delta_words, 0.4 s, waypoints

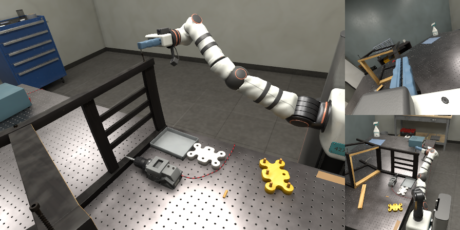R -131 244 808, -78 -7 -62, -62 16 77, 3. Camera 627, -5 56 82, 100 10 0

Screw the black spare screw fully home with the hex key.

R right 1 down 1 near 1 tipaway 0 close 3
